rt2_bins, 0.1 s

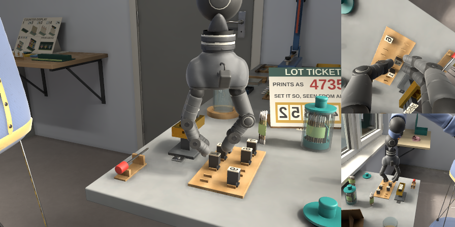R 657 -2 66, 0 0 -100, -99 -12 0, 21, tips 0 -23 177, 15 21 178, -15 21 178. Camera 669 -582 311, -16 94 -31, 99 16 -2

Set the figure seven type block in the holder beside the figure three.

0 128 128 124 128 128 128 219 128 128 128 128 128 128 128 128 128
